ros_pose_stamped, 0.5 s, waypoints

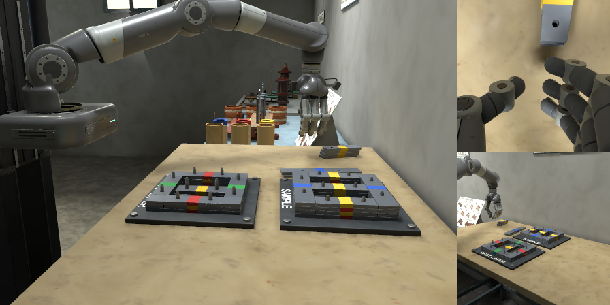R 722 356 94, -1 -1 -100, 29 -96 0, 21, tips 0 -23 176, 30 21 178, 0 21 178, -30 21 178. Base. Camera 633 -977 334, -13 96 -24, 99 13 -1
pose: {position: {x: 0.7223, y: 0.3556, z: 0.0939}, orientation: {x: 0.989, y: 0.148, z: -0.006, w: 0.002}}
gripper: {position: 0.0213}
thumb: {thumb_x: 0.0000, thumb_y: -0.0233, thumb_z: 0.1757}
index: {index_x: 0.0303, index_y: 0.0212, index_z: 0.1778}
middle: {middle_x: 0.0000, middle_y: 0.0213, middle_z: 0.1780}
ring: {ring_x: -0.0303, ring_y: 0.0211, ring_z: 0.1783}
base: {forward: 0.0000, left: 0.0000, turn_left: 0.000}

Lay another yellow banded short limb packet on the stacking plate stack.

pose: {position: {x: 0.7288, y: 0.3625, z: 0.0918}, orientation: {x: 0.987, y: 0.162, z: -0.002, w: -0.001}}
gripper: {position: 0.0214}
thumb: {thumb_x: 0.0000, thumb_y: -0.0237, thumb_z: 0.1757}
index: {index_x: 0.0303, index_y: 0.0207, index_z: 0.1778}
middle: {middle_x: 0.0000, middle_y: 0.0211, middle_z: 0.1777}
ring: {ring_x: -0.0303, ring_y: 0.0208, ring_z: 0.1780}
